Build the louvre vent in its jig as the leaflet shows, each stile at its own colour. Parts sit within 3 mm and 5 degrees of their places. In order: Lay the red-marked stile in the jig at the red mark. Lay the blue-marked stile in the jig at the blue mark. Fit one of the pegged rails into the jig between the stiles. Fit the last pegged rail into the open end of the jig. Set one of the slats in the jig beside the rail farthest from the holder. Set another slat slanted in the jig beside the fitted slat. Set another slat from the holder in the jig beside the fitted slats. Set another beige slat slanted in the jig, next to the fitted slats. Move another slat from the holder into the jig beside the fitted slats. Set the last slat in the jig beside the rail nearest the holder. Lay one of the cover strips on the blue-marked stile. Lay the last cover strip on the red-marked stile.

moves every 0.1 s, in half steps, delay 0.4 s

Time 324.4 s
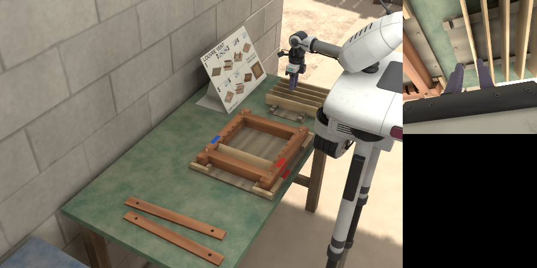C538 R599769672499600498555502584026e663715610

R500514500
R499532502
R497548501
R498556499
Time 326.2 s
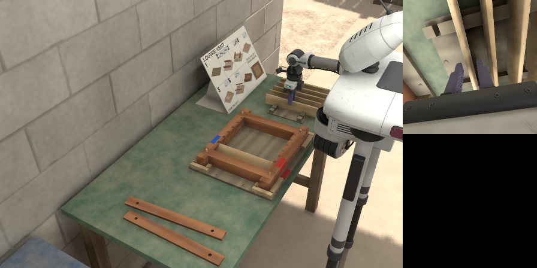C538 R599789673500600499555500584026e665724612

hold
R500496500
R500478500
R498456499
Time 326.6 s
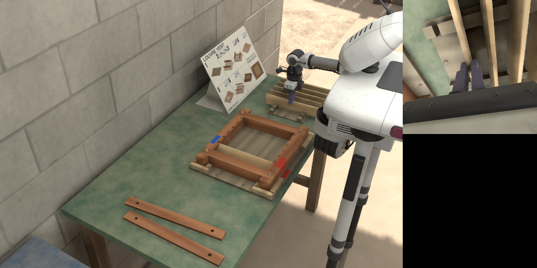C538 R599789673500600499555501584007e665724612

R494432491499500502500
R487420480495500504500
R469428452486500508500
R451446427478500512500
R438470407473500516500
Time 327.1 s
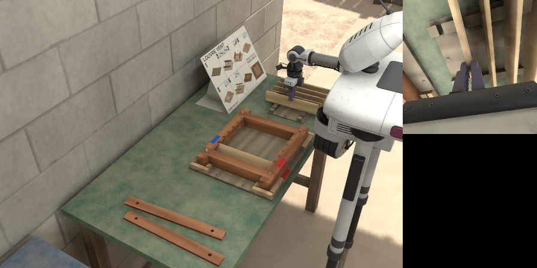C538 R599783673500600499555501584007e665722612

R432486398469500519500e501508503
R429496392469500519500
R427498391468500520500
R427498391468500520500
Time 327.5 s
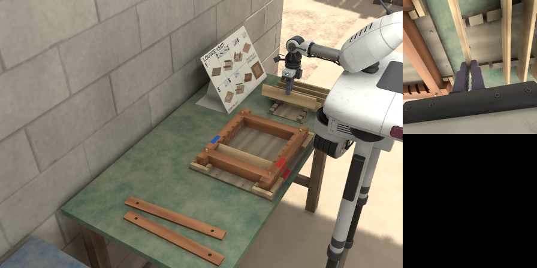C538 R593771664495599491554510583007e664716610

R427496393467500519500
R427496393468500520500
R429498394469500519500
R432506398472500518500
